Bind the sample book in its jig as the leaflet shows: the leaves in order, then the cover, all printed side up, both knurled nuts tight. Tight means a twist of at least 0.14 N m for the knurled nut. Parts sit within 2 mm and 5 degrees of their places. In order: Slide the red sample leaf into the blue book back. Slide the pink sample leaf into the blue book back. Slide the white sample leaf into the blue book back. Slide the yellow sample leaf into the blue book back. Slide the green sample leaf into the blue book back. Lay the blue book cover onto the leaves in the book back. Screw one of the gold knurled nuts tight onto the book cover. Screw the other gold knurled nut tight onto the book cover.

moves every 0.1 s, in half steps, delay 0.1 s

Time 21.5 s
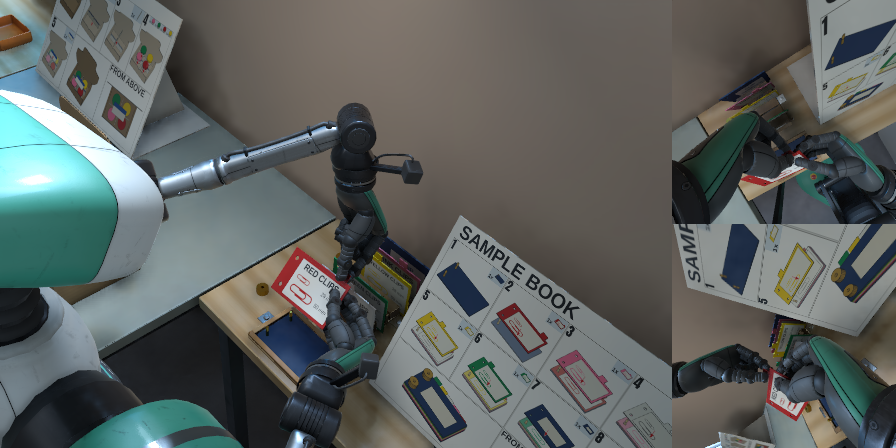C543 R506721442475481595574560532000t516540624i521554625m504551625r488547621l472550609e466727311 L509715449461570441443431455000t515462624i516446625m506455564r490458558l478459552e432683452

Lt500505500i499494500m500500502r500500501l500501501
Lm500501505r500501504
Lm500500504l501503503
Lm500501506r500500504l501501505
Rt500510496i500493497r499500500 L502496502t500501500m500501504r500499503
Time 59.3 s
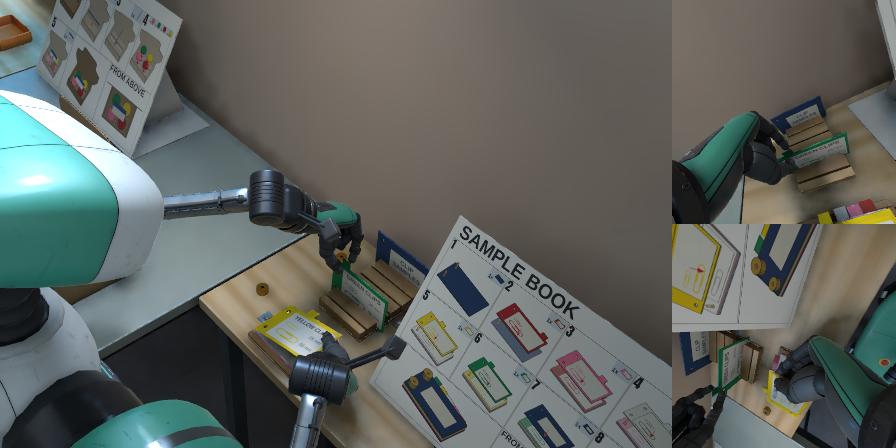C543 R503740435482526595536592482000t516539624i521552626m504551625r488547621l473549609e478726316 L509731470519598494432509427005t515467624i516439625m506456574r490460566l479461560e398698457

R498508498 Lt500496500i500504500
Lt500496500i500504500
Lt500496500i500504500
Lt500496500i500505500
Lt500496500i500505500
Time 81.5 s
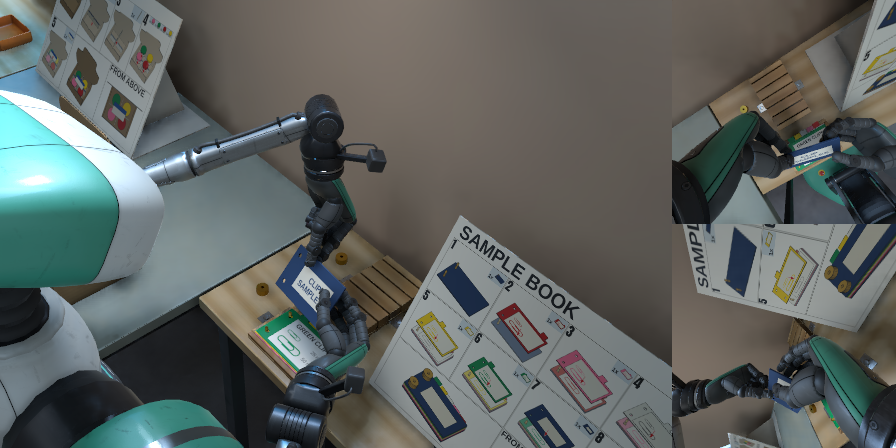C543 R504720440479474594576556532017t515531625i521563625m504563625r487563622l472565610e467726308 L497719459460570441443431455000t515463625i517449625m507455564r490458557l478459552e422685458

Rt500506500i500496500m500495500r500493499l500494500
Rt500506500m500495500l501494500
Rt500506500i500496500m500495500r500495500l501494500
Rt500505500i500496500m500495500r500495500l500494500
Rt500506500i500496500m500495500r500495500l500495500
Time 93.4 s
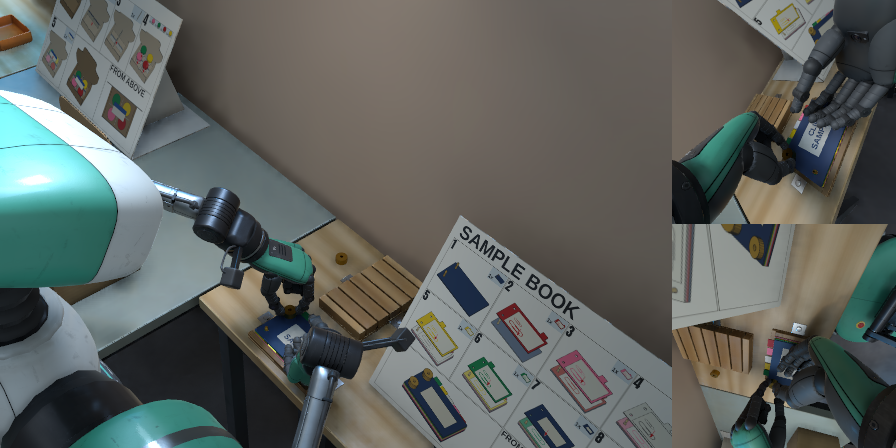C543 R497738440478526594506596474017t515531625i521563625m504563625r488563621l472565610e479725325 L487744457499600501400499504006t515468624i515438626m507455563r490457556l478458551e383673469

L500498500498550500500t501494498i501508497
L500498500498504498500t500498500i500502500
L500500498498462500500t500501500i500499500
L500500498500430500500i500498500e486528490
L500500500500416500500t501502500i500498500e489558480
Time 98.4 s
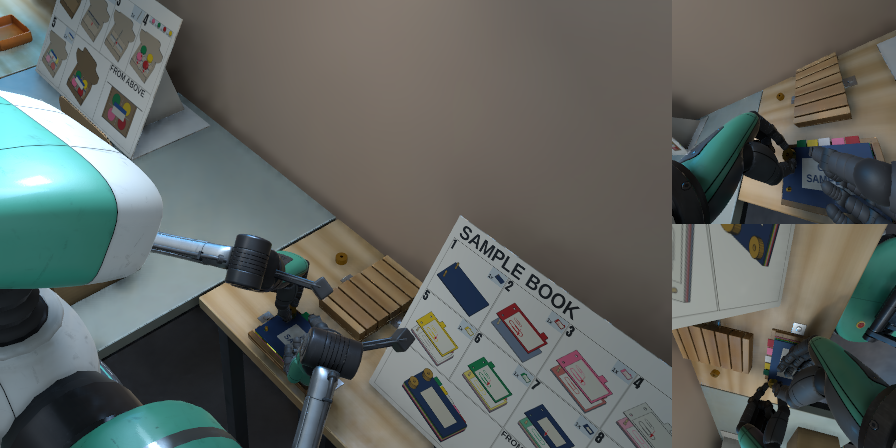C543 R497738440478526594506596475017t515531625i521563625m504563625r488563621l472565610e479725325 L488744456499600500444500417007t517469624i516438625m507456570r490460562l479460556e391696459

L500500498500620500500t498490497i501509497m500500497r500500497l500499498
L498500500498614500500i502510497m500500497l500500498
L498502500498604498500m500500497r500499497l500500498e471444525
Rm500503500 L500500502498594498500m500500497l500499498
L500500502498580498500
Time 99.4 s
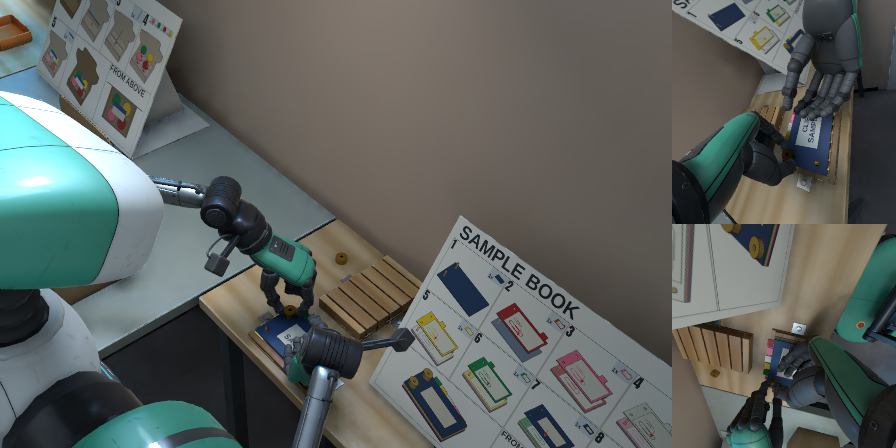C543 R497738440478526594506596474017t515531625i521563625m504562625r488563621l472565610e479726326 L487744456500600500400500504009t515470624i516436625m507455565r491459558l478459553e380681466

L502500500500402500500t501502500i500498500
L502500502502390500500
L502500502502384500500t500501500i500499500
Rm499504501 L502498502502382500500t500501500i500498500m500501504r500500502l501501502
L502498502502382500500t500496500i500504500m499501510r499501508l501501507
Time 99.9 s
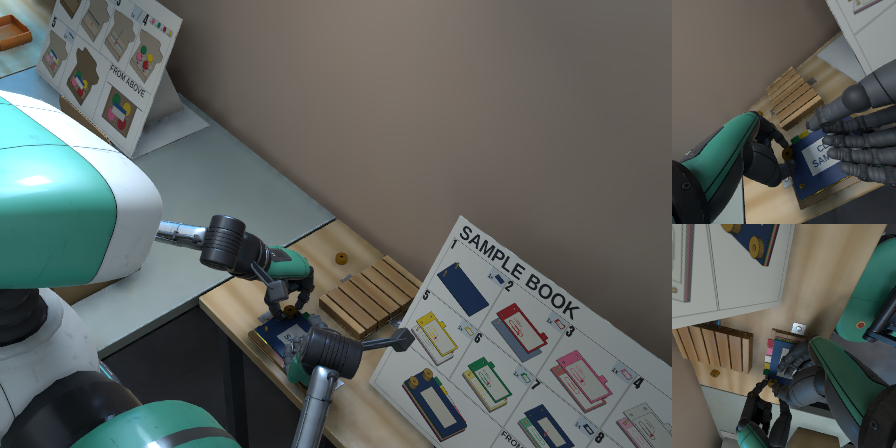C543 R497738440478526594506596474017t515531625i521563625m504563625r488563621l472565610e479725325 L487744456500600499430499428011t515471624i516434625m507456565r491459558l478460553e385694460

L502500500502382502500e601552453
L500500498502392502500
Rm500504501 L502498498502414502500t500502500i500505500l500500501
L502500500500452502500t501498499i500503499
L500500500500504502500t502493499i501507498m500500498r500500498l500500498
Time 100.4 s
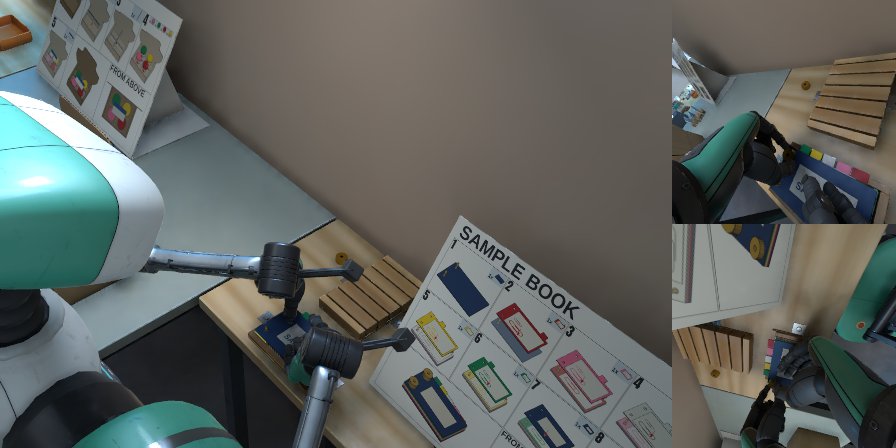C543 R497738440478526594507596474017t515531625i521563625m504563626r488563621l472565610e479725326 L488744457501600500513500401009t514471624i516438626m506457575r490460566l479461560e407706448

L500500500500552502500t501489498i501509497m500500497r500500497e459480531
L498500500500588502500t501494499i501506498l501500497
L498500500500608502500t499496499i500505499m500500497r500500497
L498500498500618500500t499494498i501506498m500500497r500500497l501500498e403446547
L500500498500620500500t498493498i501507498m500500497l500500498
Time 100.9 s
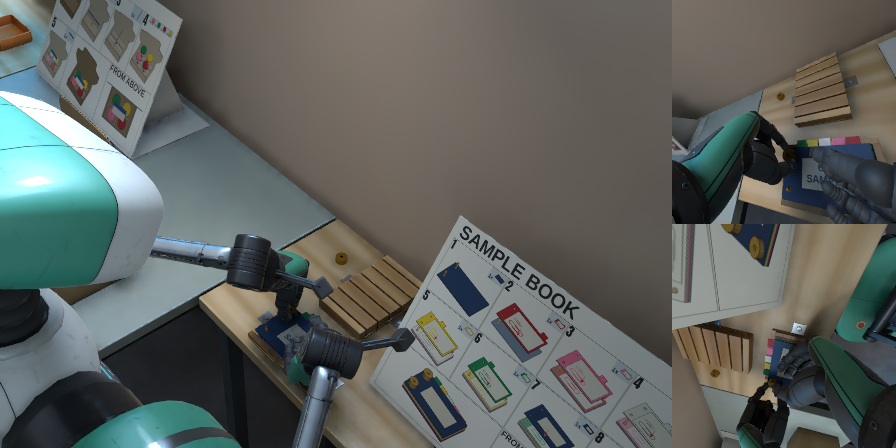C543 R497738440478526594507596474017t515531625i521563625m504563626r488563621l472565610e479725326 L488744457499600500444500417007t516469624i515438625m506456570r490460562l479461556e391698458

L500500498498620500500t498492498i501509497m500500497r500500497l500500498
Rm500503500 L500500498498614500500t499491498m500500497l500500498
L498500500498606498500t500491497i502511496m500500497r500499497l501499498e473440529
L498500500498596498500m500500497l501499498
L500498502498582498500m500500497l500499498
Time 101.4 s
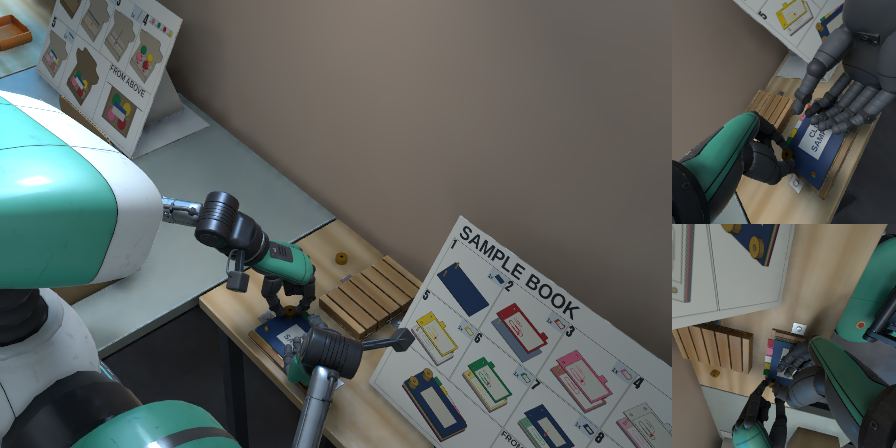C543 R497738440478526594506596474016t515531625i521563625m504562625r488563621l472565610e479726326 L487744456499600501400499498006t515468624i516438625m506456566r490460558l479460553e380684465

L502498502498566498500r500499499
L502498500498540498500m500499498r500499499l500499499
L500498500
Rm500504501 L500498500498504500500t499494499i501507499r500499499l500499499
Lt498497499i500504499
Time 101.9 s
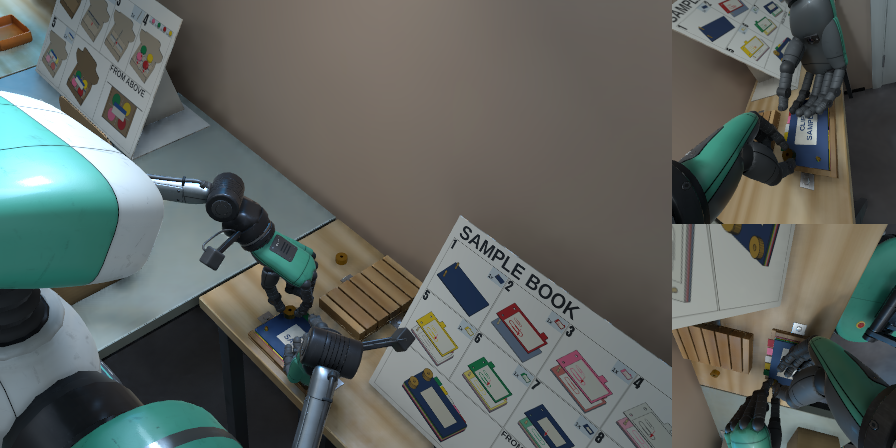C543 R497738440478526594506596474016t515531625i521563625m504562625r488563621l472565610e479726326 L487744456500600500404500529007t515469624i516439625m506455563r490459557l478459552e382682466

L500498500500500500500m500500502r500499501l500500501
Rm500504501 L500500500m500501503r500500502l501501502
Lt499496499
L500500500500498500500t500497499i501504499
L500500500500480500500t500499500i500501500m500499499l500500499
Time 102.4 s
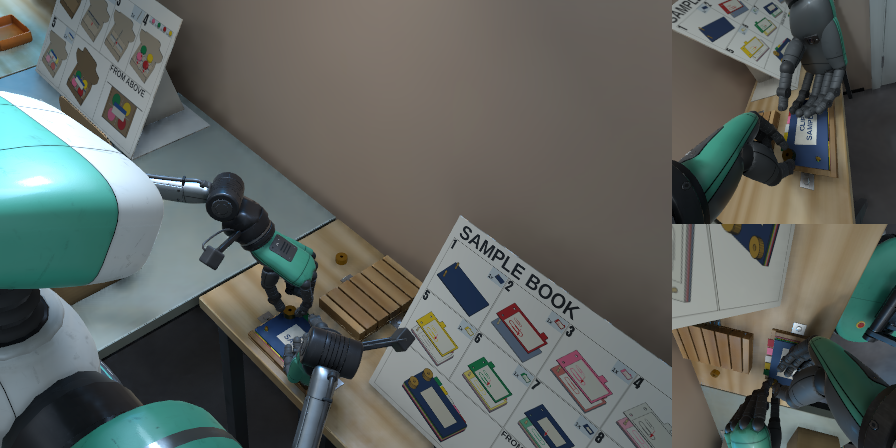C543 R497738440478526594506596474017t515531625i521563625m504563626r488563621l472565610e479726326 L487744456500600500404500529007t514469624i515438625m506456566r490458558l479459553e382682466

L498500498500456500500t500501500i500499500r500500499
L498500496500430500500t500501500e482524485
Rm500504500 L500500498500412500500t501502500i500498500l500499500e491552472
L502500502500396500500t500502500i500498500
L502500504500386500500
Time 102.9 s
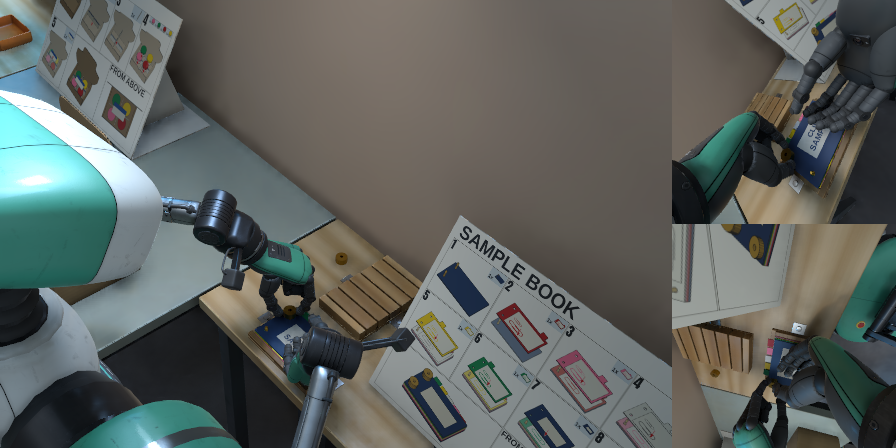C543 R497738440478526594506596475016t515531625i521563625m504562625r488563621l472565610e479725326 L487744456499600499405499468012t514471624i515435626m506455564r490458557l478458552e380690462

L502498502502382500500
L502498500502382500500t501500501m500501506r500501504l501502504
L502500502502382500500t501496501i500505500m500501510r500502509l501503508
Rm500505501 L502500502500382502500i500505500r500501508e602548447
L502500500500396502500t500494500i500505500
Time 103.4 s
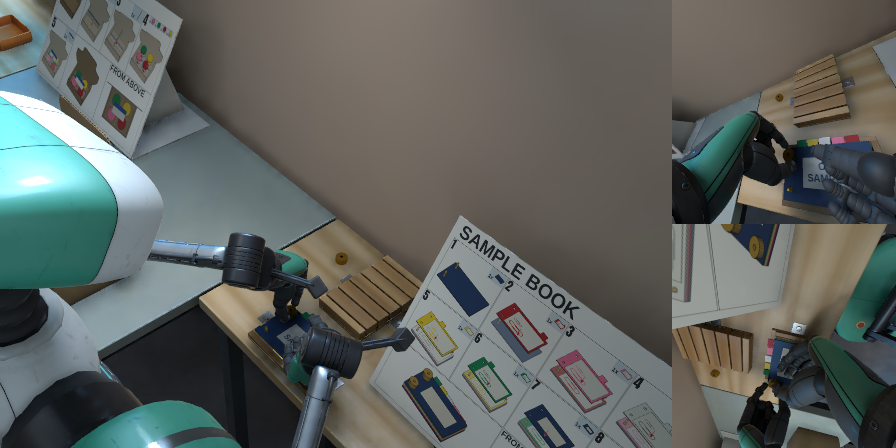C543 R497738440478526594506596474017t515531625i521563625m504562625r488563621l472565610e479725326 L487744457501600499479500402008t515470625i516437626m506457573r490460565l479461559e398705451

L502500498500420504500t500499500i500506500l500500501e577510470
L500502498500464504500t502494498i501505498l500500499e538490501
Rm500505501 L500500498500514502500t503490497i502509497m500500497r500500498l500500498
L500502498500560502500t503486496i502512496r500500497l501500497
L500500498500594502500m500500497e423466548
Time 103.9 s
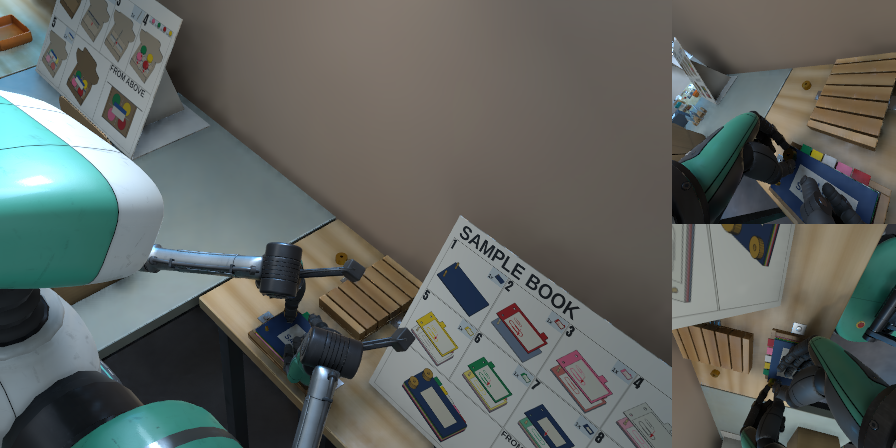C543 R497738440478526594506596474017t515531625i521563625m504563625r488563621l472565610e479725326 L487744456500600500495500400006t515468624i516438626m506456572r490460564l479461558e403704451

L500500498500612500500t500492498i501509497m500500497r500500497l501499497
L500500498500618500500t499494498i501508497m500500497r500500497
Rm499505502 L500500498500618500500t499493498i501509497m500500497l500500498e413438539
L498500496498618500500t500492498i502511497m500500497r500500497l500500498
L498500496498612498500t500491498i502512497m500500497l500500498
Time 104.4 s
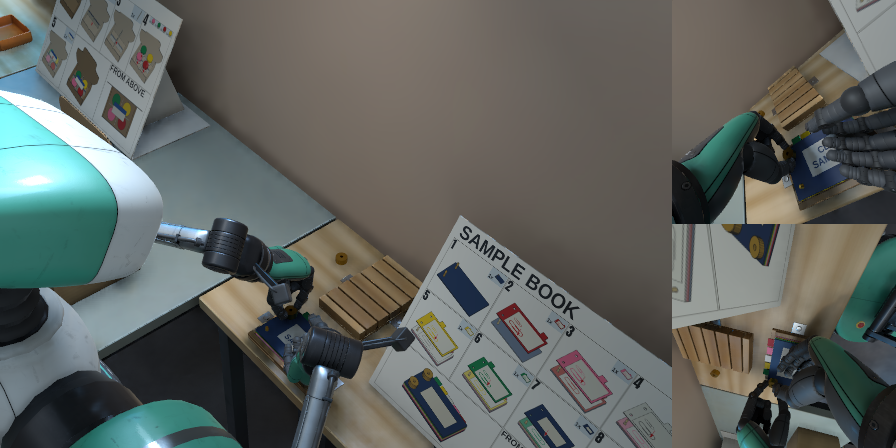C543 R497738440478526594507596474017t515531625i521563625m504564626r488563621l472565610e479725326 L487744456499600501413499451006t515468624i515437625m506456568r490460560l479461555e383690462

Rm500503500 L498500498498604498500t500489497i502513496m500500497r500500497l500499498e475444527
L500500500498594498500t500490497m500500497l500499498
Rm500503500 L500500500496578498500t501491497m500500497r499499498
Rm500503500 L500498500496556498500t501493498i501509497m500500499r500499499
L500498498498510500500t500498500i500502500m500500501r500500501l500500501
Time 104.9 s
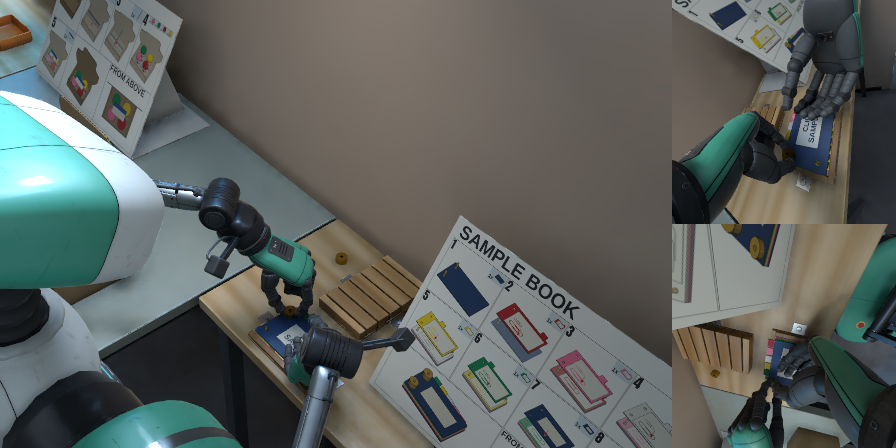C543 R497738440478526594506596474017t515531625i521563625m504563626r488563621l472565610e479726326 L487744456501600500403501523006t514467624i515438625m507456564r490459557l479459552e381682466

L500500498500464500500t500501500i500499500m500500502
L500500496500428500500i500498500e485534480
L500500498500406500500t501501500i500498500e493560468
L502500502500392500500t501502500i500498500
L504500506502384498500t500504500i499497500
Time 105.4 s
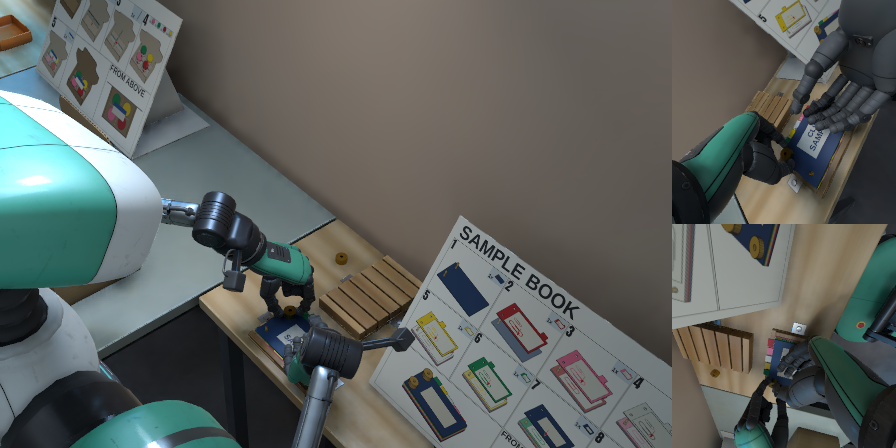C543 R497738440478526594507596475017t515531625i521563625m504563625r488563621l472565610e479725325 L487744456500600499406499465010t514469624i515433626m507456566r490460559l478460553e380691461

L504498506502380498500i500497500
L502496504502380500500t501498500i500504499m500501509r500500508l500501507
Rm500504501 L502496504502380500500t501495500i501507499e597556453
L502498502502380500500
L502498502502398500500t500495500i500505500
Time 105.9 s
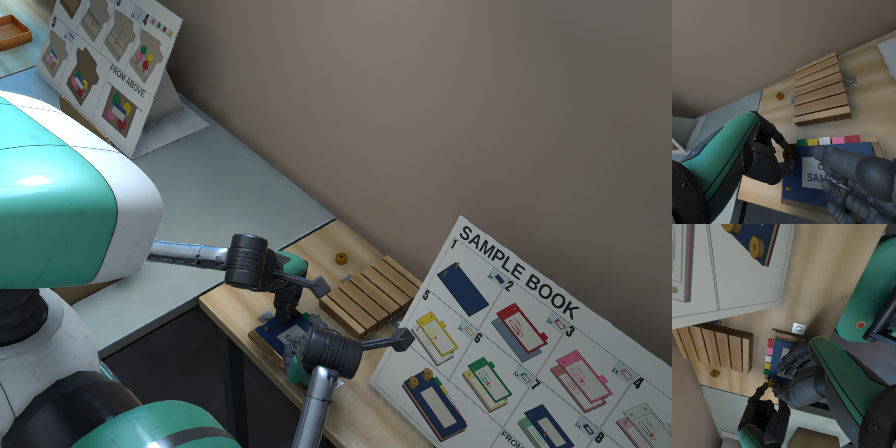C543 R497738440478526594507596474017t515531625i521563625m504563625r488563621l472565610e479725326 L487744456501600499482500402007t514469625i516437625m507457574r490460566l478461559e399705451

L502498500502422502500t501497499i500501500e573502478
L502500502502454502500t502493498i500506498m500500498r500500498l501500499e546482505
L502498502502478502500t503490496i502510496m500500497r500500497l501500497
L500500502t503489497i502511497m500500497
Lt503488497m500500497r500500497l501500497
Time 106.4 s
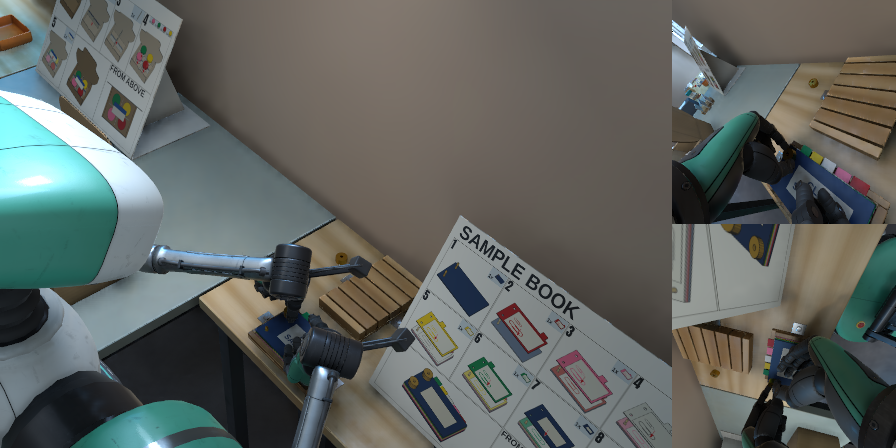C543 R497738440478526594506596474017t515531625i521563625m504563625r488563621l472565610e479725326 L487744456499600500519500402006t514468624i516438625m507457572r491460564l479460557e409705448

Lm500500497r500500497l500500498
Lm500500497l500500498
Lm500500497r499500497l500500498
L502498502
Lm500500497r500500497l500499498
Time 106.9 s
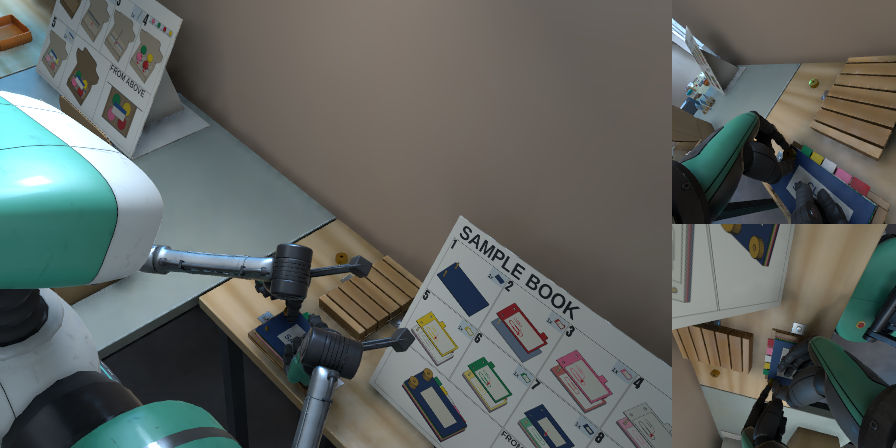C543 R497738440478526594506596474017t515531625i521563625m504563625r488563621l472565610e479725326 L488744456500600500519500402006t514468624i516438625m507456567r490460560l479460554e410705448

Rm500505500
Lm500500497r500499498l500499498
hold
L500500500500508500500
L500500500500530500500m500499499r500499499l500499499
Rm499505502 L500500500500558500500
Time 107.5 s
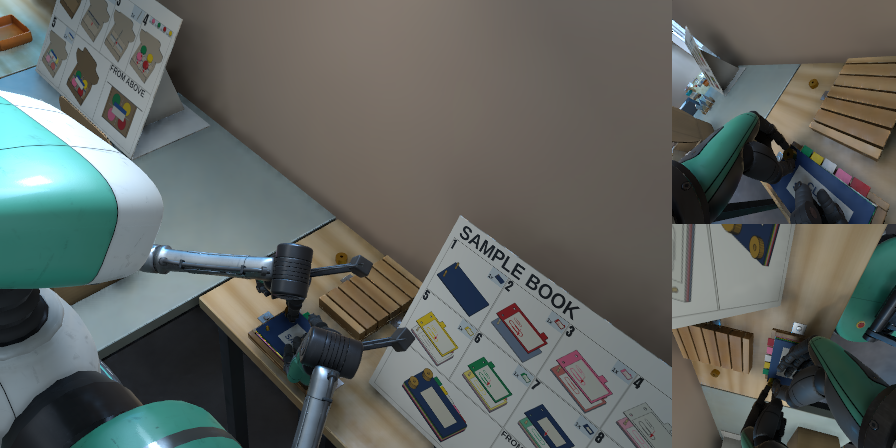C543 R497738440478526594506596475016t515531625i521563625m504562625r488563621l472565610e479725326 L488744456500600500515500401006t515468624i516438625m507456564r490459557l478459552e408704449

L500500500500586500500e425470544
L500500500500606500500r499499499
L500500498500616498500
L500500498500618498500e407440543
Rm500504500 L498500496500618498500
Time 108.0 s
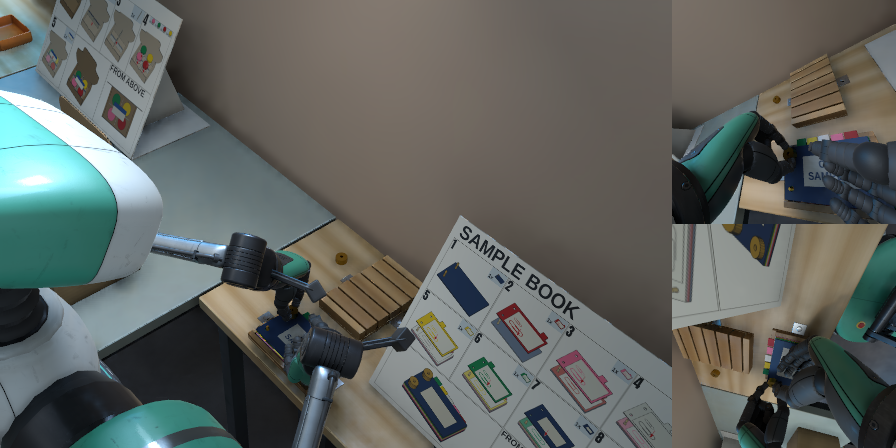C543 R497738440478526594507596475017t515531625i521563625m504564626r488563621l472565610e479725326 L488744457500600501437501422006t516467624i516438625m507455563r490458556l478458551e387694460

L498500496498614500500
Rm500504500 L498500496498604500500t500490497i502511496r500499500e469442525
L498500498498596498500
Rm500504501 L500500500496582498500
L502500500498568498500t500492497i501511497
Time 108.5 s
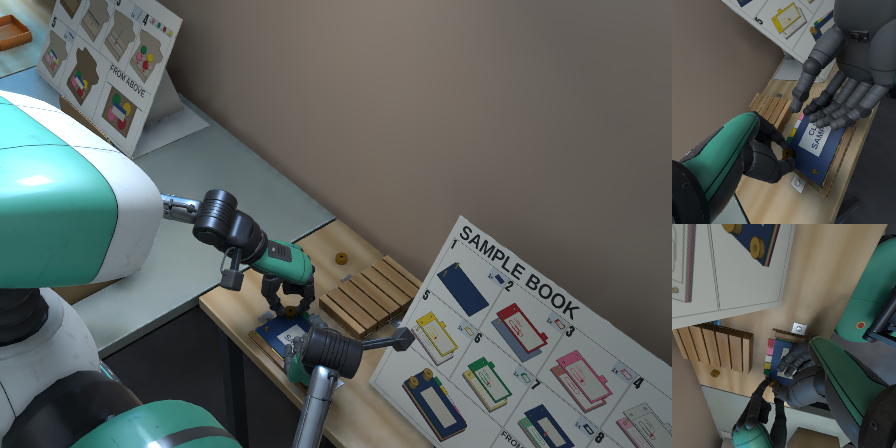C543 R497738440478526594507596474017t515531625i521563625m504563625r488563621l472565610e479725326 L487744456501600501400501503005t515467624i516437625m507455563r490457556l478458551e380681466

L500498498498528498500t500496499i500505499
L500498498498482500500t500499500i500499500
L500500498498442500500t500501500i500498500e488518490
L502500498500418500500t501501500e489548476
L502500498502402500500t501502500i500498500
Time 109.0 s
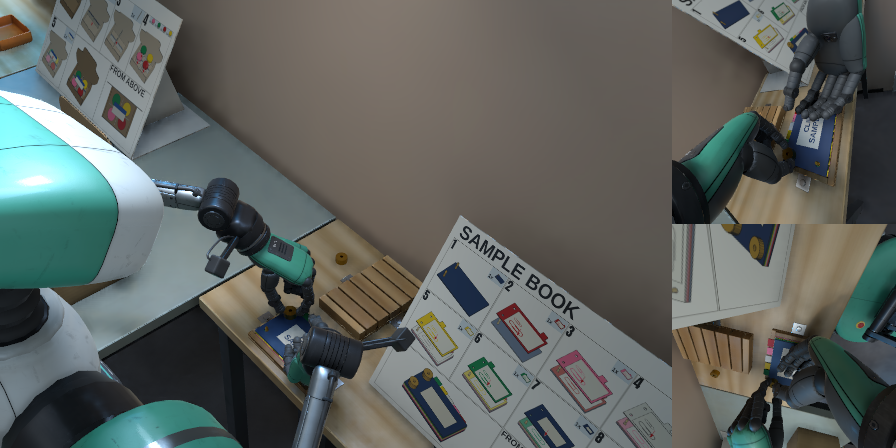C543 R497738440478527594506596474017t515531625i521563625m504563625r488563621l472565610e479725326 L487744456501600499400501499009t514469624i515435625m507456563r490457556l478458551e379685465

L502500502502388500500t501503500i500497500
L504498504502382498500i500497500
L504498504502380498500t500503500i500499500m500501503r500501502l500501501
L504498504502380500500t500495500i500504500m499501511r500503510l501503508
Rm500503500 L502498504502380502500
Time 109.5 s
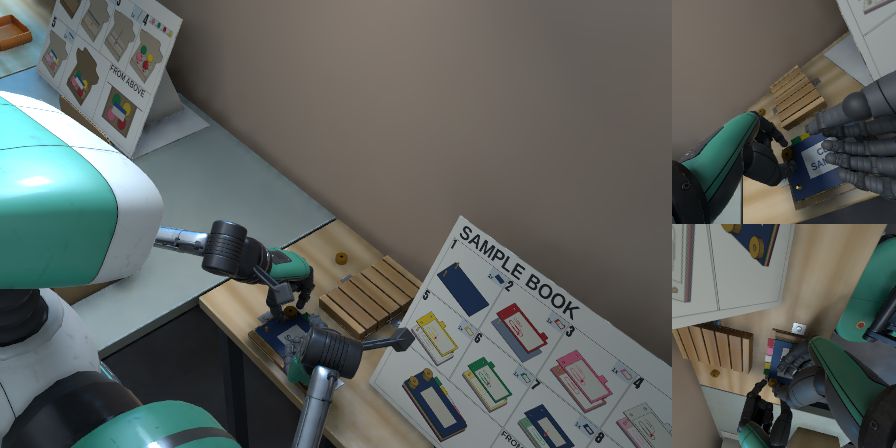C543 R497738440478526594507596474017t515531625i521563625m504563625r488563621l472565610e479725326 L488744456501600500444500417013t515472624i515432625m507456565r490458557l478459552e392701455

L502498502502388502500i500505500l501501506e601540449
L502498502502408502500t500500499i500505500
Rm500504501 L502498502504444500500t501501500i500505500e552496488
L500498502504496500500t501494499i500503499
L498498502502546502500t501490498i501508497m500500497r500500497l500500498
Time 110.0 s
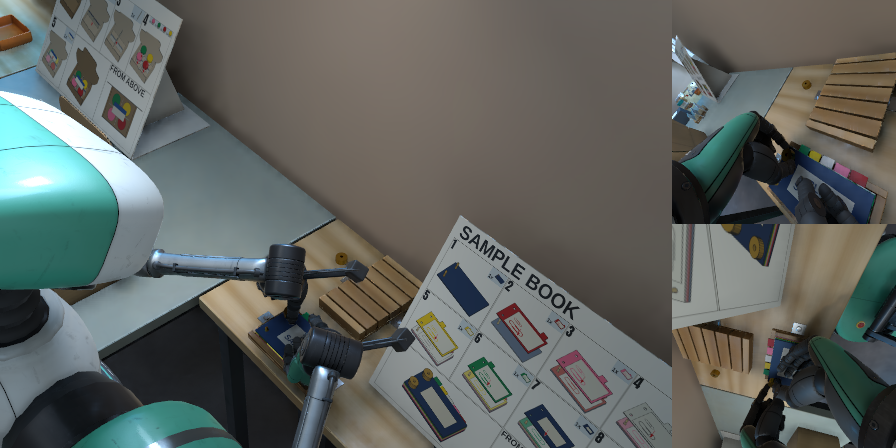C543 R497738440478526594506596474017t515531625i521563625m504563625r488563621l472565610e479725326 L488744456500600501513501401008t515470624i515437626m506457574r490460566l479461559e407705449

L496500500500586502500t501493498i501504498
L496500500500606500500t500493498i501505498m500500497l501500497e406456553
L496500500500616500500t499492498m500500497r500500497
Rm500504501 L496498500500618500500t498491498i501507498m500500497l501499498
L496498502500618498500t498490497i501508498m500500497r500500497l500500498
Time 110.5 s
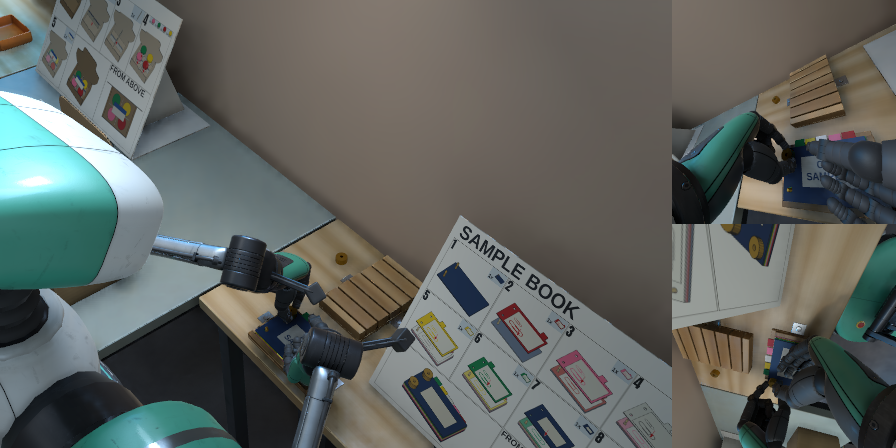C543 R497738440478526594506596475017t515531625i521563625m504563625r488563621l472565610e479725326 L488744456500600501445501416006t517468624i516438625m506456571r490460563l479461556e391697458

L496500502500614498500t498489497i501510497m500500497r500500497l500500498e441434530
L498500504498604498500i501511497m500500497l500500498
L498498504498596498500m500500497r500499497l500499498e489446524
L500498506498582496500i502511497m500500497l500499498
L500498506500568496500t499491497i502510497
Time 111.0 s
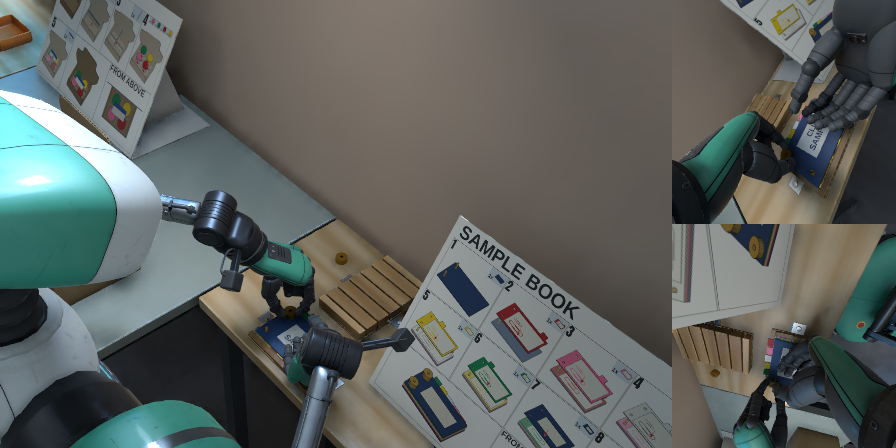C543 R497738440478526594506596475017t515531625i521563625m504563625r488563621l472565610e479726326 L487744456501600500400501504005t516467624i515437625m506456565r490460558l478460553e380681466

L500498506500528498500t500496499i501504499m500499500r500500501
L500498504500482500500t500501500i499500500m500500502r500501501l500501501
L502500500500442500500i499499500e486522488
L502500500500418500500t500502500i500499500e489550474
L502500500500402500500t500502500i500499500
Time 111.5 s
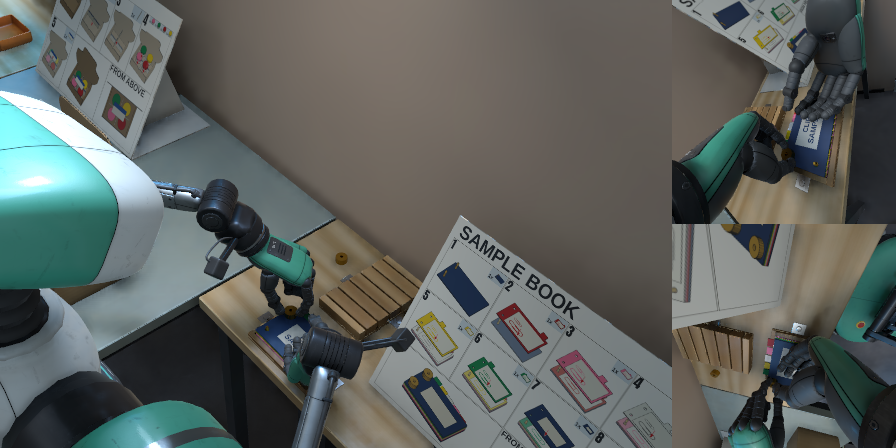C543 R497738440478526594506596475017t515531625i521563625m504563625r488563621l472565610e479725326 L487744456501600500400501498007t516468624i515435626m506456566r490460559l478460553e379685464

L502498502500390500500t500503500i500498500
L504498502502384498500t500503500i500498499
L504498500502382498500
L504500500502382500500t499495500i500505500m500500508r500499507l501501507
L504500500500382502500t499495500i499503500
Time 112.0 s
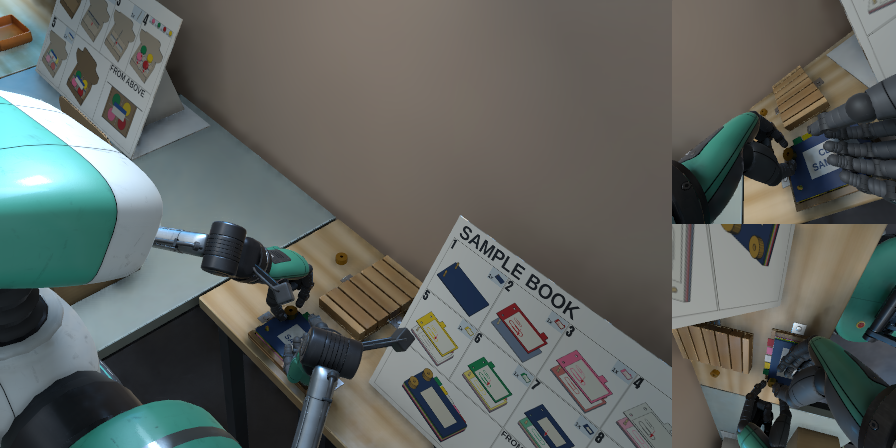C543 R497738440478526594506596474017t515531625i521563625m504563625r488563621l472565610e479725326 L488744457502600501445502416012t516471624i515433625m506456566r490460559l478461553e392701455

L502500498500392502500t500495500i500504500e602540447
L502500498500412502500t501500500i500505500r500500502e585518463
L502500500500440502500e562490494
Rm499504500 L502500500500470504500t502495499i500501500
Lt502489497i501504498m500500499r500500499l500499498
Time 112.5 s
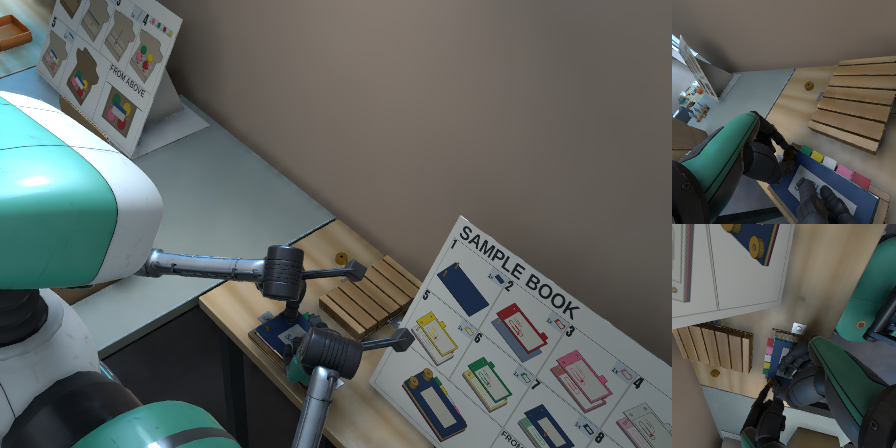C543 R497738440478526594506596475017t515531625i521563625m504563625r488563621l472565610e479725326 L488744457501600502518502402009t514471625i515438626m506456574r490460566l479461560e409705449

Lt501487497i501505498m500500497r500500497l501500497
Rm500505501 L502500500500500500500t500493498i500503499l501500497
Lm500500497r500500497l501500497
Rm500506501 Lm500500497r500500497
L500500500500510500500i501504499m500500497
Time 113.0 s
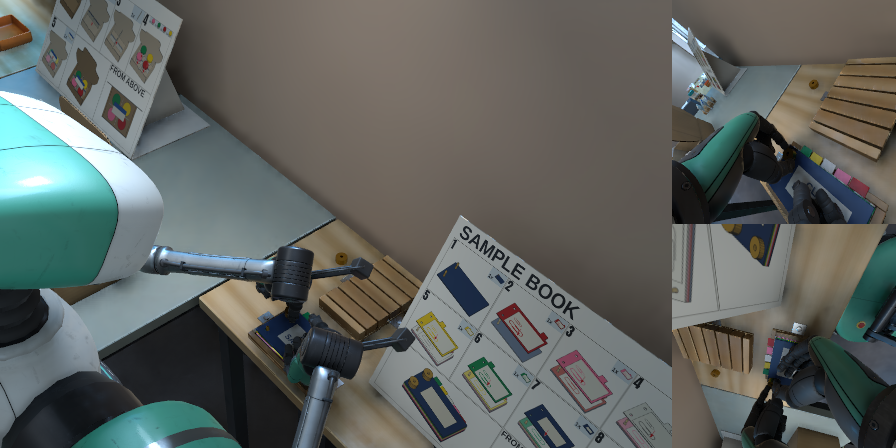C543 R497738440478526594507597475016t515531625i521563625m504562625r488563621l472565610e479725326 L488744456500600502519502402007t514468624i515437625m507456571r490460562l479461556e410705448

L500502500500530500500m500500497r500499498l500499499e475488519
L500502500500556500500
Rm500505502 L500502500500586500500l500499499
L498502498500608500500t501492498i501506498m500500499r500499499l500499499e405458551
L498500498500616500500t501491498i501507498m500500498r500499498l500499498
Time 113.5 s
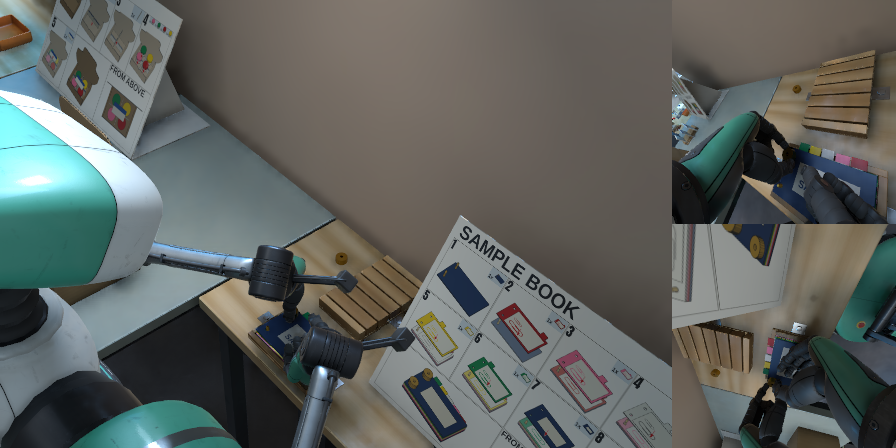C543 R497738440478526594507597475017t515531625i521563625m504563625r488563621l472565610e479725326 L488744456500600502483502401007t514468624i516437625m507456567r490459560l479460554e401701454

L498500498500618500500t501490498i501508498m500500497
L498502498500620500500t501490497i501510497r499499498l500499498e419434534
Rm500504500 L498502498498616500500t501489497i501511497m500499498r499499498
L498502498496602498500t502490497i502512496e467438525
L498500500496592498500r500499498l500500499
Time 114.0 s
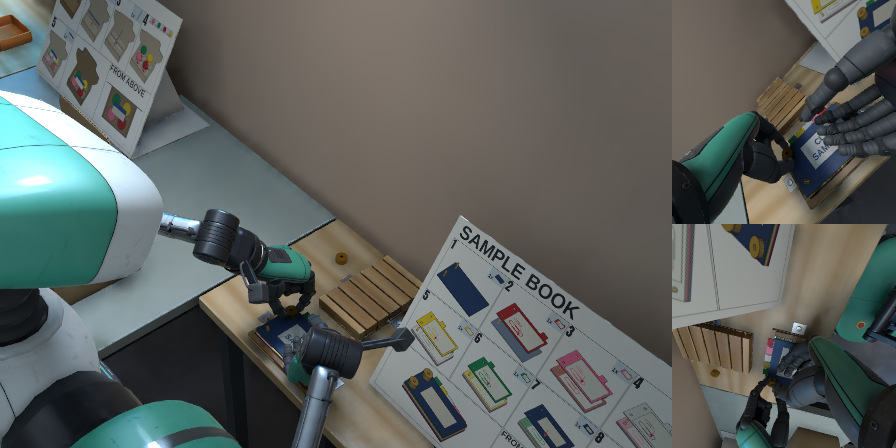C543 R497738440478526594507596475017t515531625i521563625m504563626r488563621l472565610e479725326 L488744456501600502404501472006t513466624i515436625m507455564r490458557l478458552e380684465

Rm499504500 L498500500498580498500i502511497m500500499
L500500500498570498500
L500500500498534498500t501495499i501505499
L500500498500486500500t499500500i499500500m500500501r500500501l500500501
L500500496500446500500t500501500i500499500e486516492
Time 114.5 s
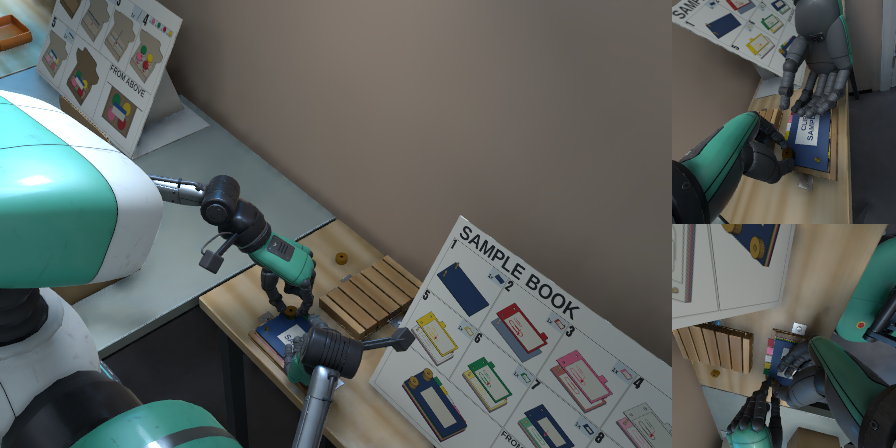C543 R497738440478526594507596474017t515531625i521563625m504562625r488563621l472565610e479725326 L487744457502600499403503522007t513467624i516437625m507455563r490457556l478458551e380679467

Rm500505501 L500502496500422500500t500501500i500498500e487546478
L502502500500406500500t501502500i500498500
L504498502500394500500t500503500i500497500
L504496504502384498500
Rm500505501 L504498504502380498500
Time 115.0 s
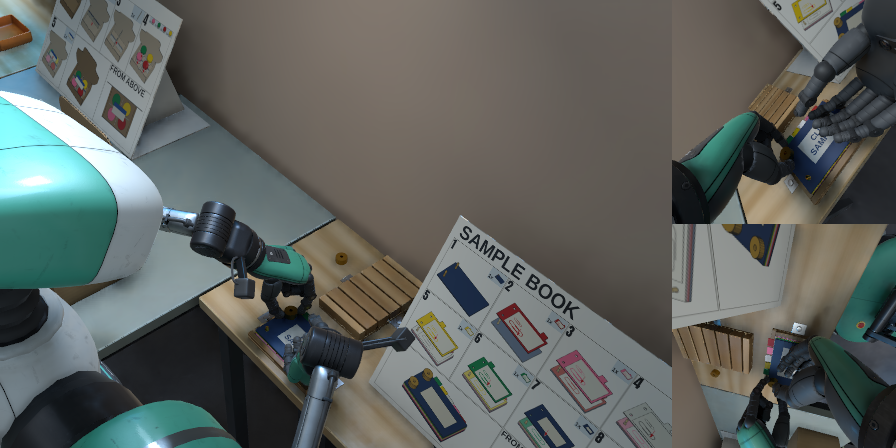C543 R497738440478526594507596474017t515531625i521563625m504563625r488563621l472565610e479725326 L487744456501600500413501450011t513470624i515433625m507455564r490457557l478458552e383692461

L504498502504380500500t502496500i500503500m499502511r500503509l501503508
Rm500505502 L504498502502380500500t503494500i500505500
L504498502502386500500t502495500
Rm500504501 L502498502502404502500t501500500i500505500e589528453
L502498502502436502500i500505500e564498484
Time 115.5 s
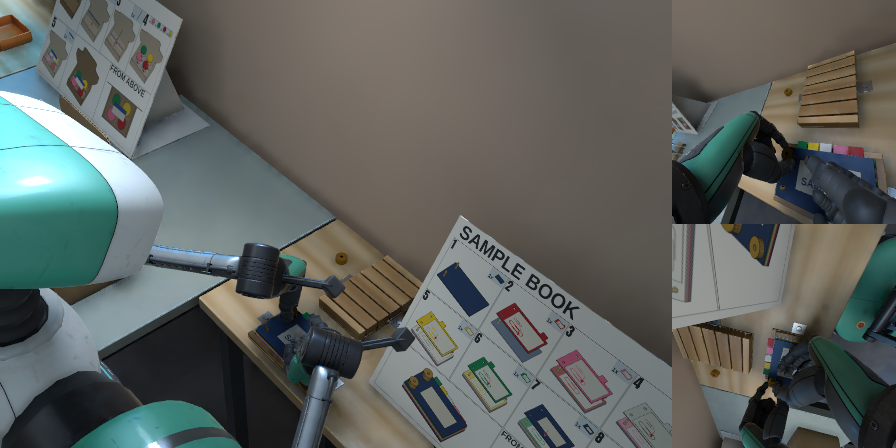C543 R497738440478526594506596474017t515531625i521563625m504564626r488563621l472565610e479725326 L488744456501600501495501400007t514468625i515436626m506457574r490460566l479461560e405706449

L500498502502486502500t501496499i500504499m500499500
Rm500503500 L500498502502536502500t502490498i501507498m500500498r500500498l500499498
L498498500502578500500t502487497i501509497m500500497r500500497l501500497e431470544
L498498500502604500500m500500497l501499497
L496498500500616500500t500488496i502511496m500500497r500500497l501499497
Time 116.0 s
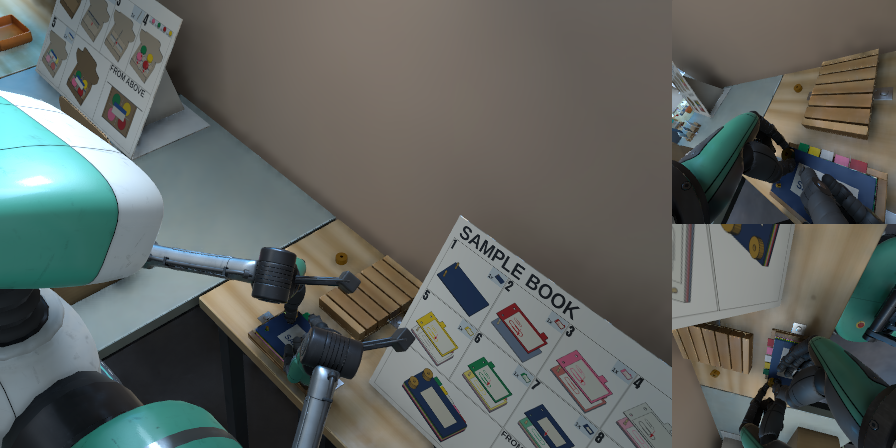C543 R497738440478526594506596474017t515531625i521563625m504563625r488563621l472565610e479725326 L488744456500600503477503403005t516467625i515437626m506457572r490460564l479461557e397700456

L498500500500618500500t499488496m500500497r500500497e401438543
L498500500498618498500m500500497l500500498
L498498500498616498500m500500497r500500497l500500498
L498498500498604498500e461440527
L498498502498594498500t500490497m500500497r500499497l500499498
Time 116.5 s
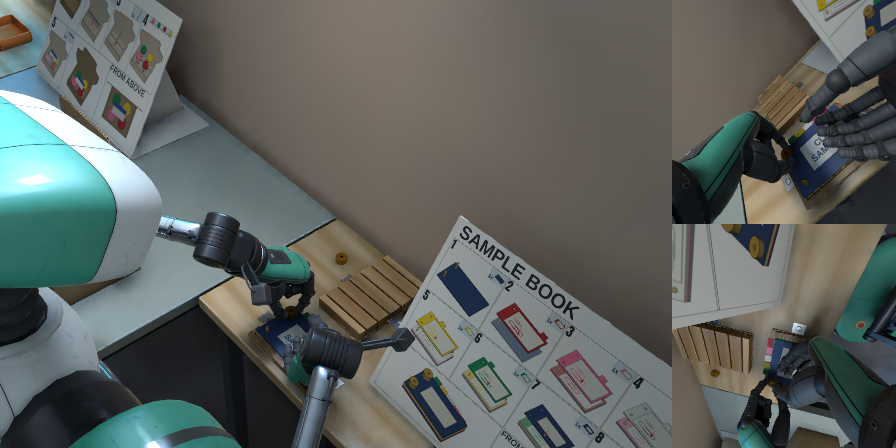C543 R497738440478526594506596474017t515531625i521563625m504563625r488563621l472565610e479725325 L487744456501600501405502469005t515466624i515436625m506456568r490460560l479460554e380684465

L500498502498582498500
L500496502498572496500t500490497m500500497r500499498l500499498
L500496502498542498500t500494498i501507498m500500499r500500499l500500499
Rm500504501 L502498500500496498500t500499500i500501500m500500501r500501501l500501501
L502500500500454500500t500501500i500499500m500500502
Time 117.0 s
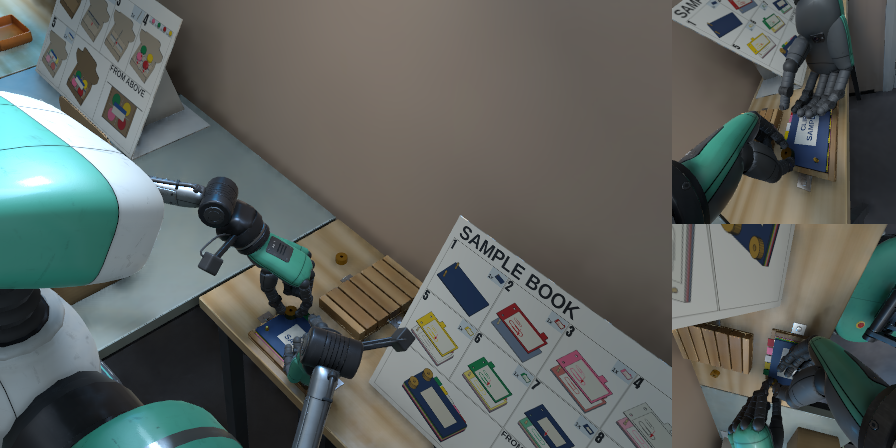C543 R497738440478526594506596474017t515531625i521563625m504563625r488563621l472565610e479726326 L487744456503600499403503523005t515466624i515436625m506456565r490459557l478459552e380680467

L502500498500426500500t500501500i500498500r500500501e485538480
L502500498500410500500t500501500i500498500e493572464
L502500500500396500500t501502500i500497500
L502498502502386498500t500503500i500497500
L504498504502382498500
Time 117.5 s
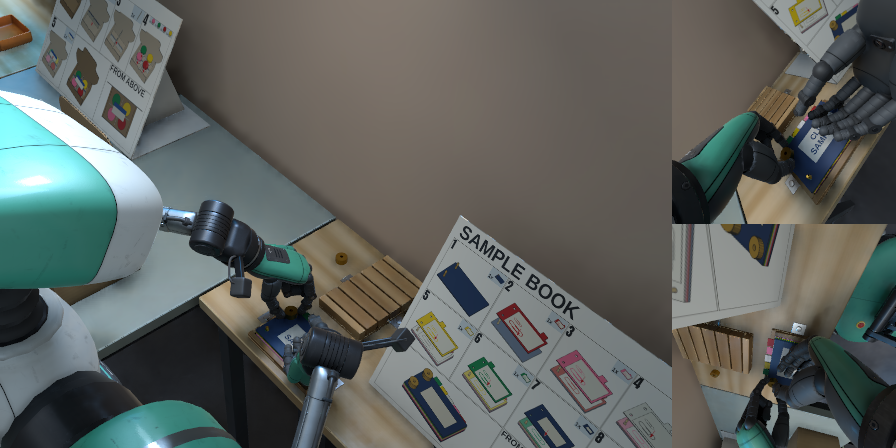C543 R497738440478526594506596474017t515531625i521563625m504563625r488563621l472565610e479725326 L487744456502600500412502453010t515469624i515432626m506456567r490460558l478460553e382694460

L504498502502382500500t500497500i499503500m500500508r500500508l501501507
L504500502502382502500t501494500i500505500
L504498500502384502500i500505500m500500506
L504500500502402502500t501500500i501506500
L504500498500426502500i500506500e578488492
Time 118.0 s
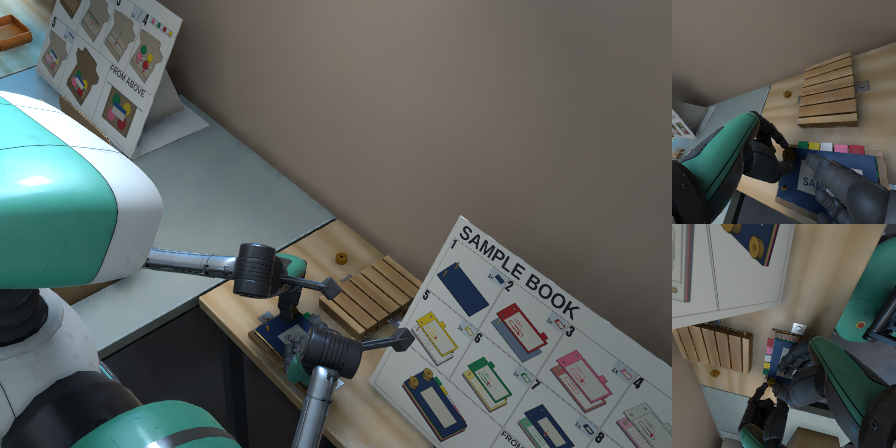C543 R497738440478526594506596474017t515531625i521563625m504563625r488563621l472565610e479725326 L488744456501600503493503400007t514468625i515436626m506457574r490460566l479461560e404708446

L502500500500458502500t501495499i500503499e549466521
L498500502500482502500t501490497i501508497m500500498r500500498l500500498
L498500500500496502500t501487496i502510496m500500497r500500497
Lt501491498i501506498l501500497
Rm500504500 Lt500493499i500505499m500500497r500500497l501500497
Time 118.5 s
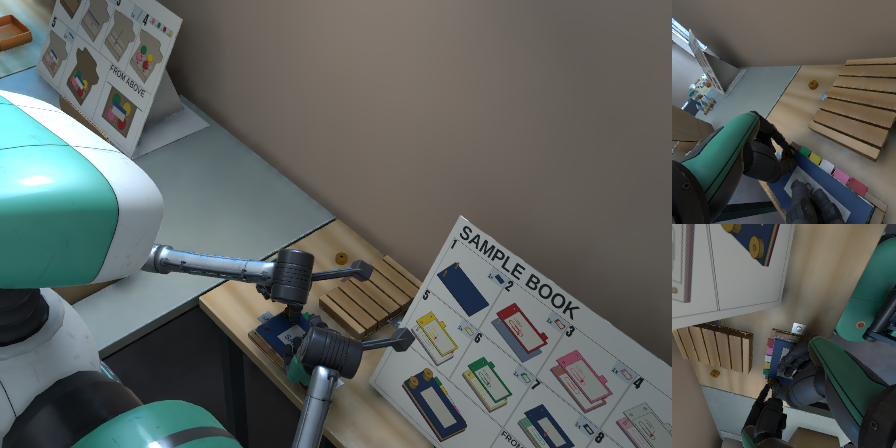C543 R497738440478526594506596474017t515531625i521563625m504563625r488563621l472565610e479725326 L488744456500600503519503402006t515467624i516437625m506456572r490460564l479461558e410704449

L500500502500502500500m500500497r500500497
L500500500500520500500m500500497l500500498
L498500500500546500500t501493498m500500497r500499498l500499498
L496500500500576500500e431472542
Rm500505501 L496502500500600500500t500491497i501507498m500500498r499499498l500499499
